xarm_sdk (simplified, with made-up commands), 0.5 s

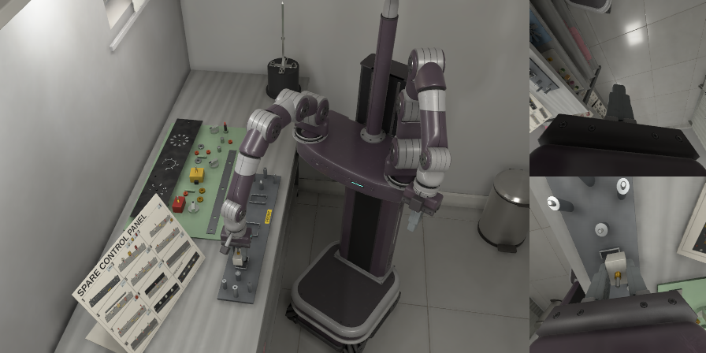R 529 -142 880, -1 0 -100, 49 -87 0, 31. L 289 331 1143, 21 0 -98, 0 100 0, 0. Base. Camera 1307 664 2309, -55 -47 -69, -63 78 -3
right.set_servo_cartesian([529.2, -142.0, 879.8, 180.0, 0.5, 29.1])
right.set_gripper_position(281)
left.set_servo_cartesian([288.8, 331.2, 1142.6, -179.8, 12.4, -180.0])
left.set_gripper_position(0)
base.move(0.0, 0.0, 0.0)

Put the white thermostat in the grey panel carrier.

right.set_servo_cartesian([526.4, -130.4, 880.8, 180.0, 0.5, 29.6])
right.set_gripper_position(0)
left.set_servo_cartesian([288.6, 331.3, 1142.6, -179.8, 12.5, -180.0])
